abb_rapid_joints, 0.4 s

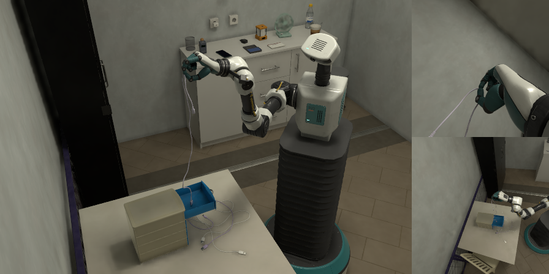R joints 91 2 72 -45 -58 15, 623 -375 799, 71 -62 -34, 25 -22 94, 0, tips 18 41 106, 19 54 108, 7 44 67, -10 42 60, -21 40 54. Torso joints 319. Camera 1717 260 1415, -73 -37 -57, -42 90 -5
MoveAbsJ [91.5,2.1,71.8,-45.3,-57.7,14.7], vmax, fine, tool0;
g_MoveTo 0.0;
Set_thumb [17.6,40.9,105.9];
Set_index [19.0,54.0,107.5];
Set_middle [6.9,44.1,67.3];
Set_ring [-10.4,41.8,59.9];
Set_little [-21.3,40.3,54.5];
Set_torso [319.2];

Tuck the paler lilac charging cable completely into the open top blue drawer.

MoveAbsJ [81.7,10.4,89.8,-33.4,-68.0,8.5], vmax, fine, tool0;
Set_thumb [17.8,42.3,104.9];
Set_index [19.3,52.2,106.5];
Set_middle [6.8,44.2,66.9];
Set_ring [-10.5,41.9,59.9];
Set_little [-20.8,40.2,54.6];
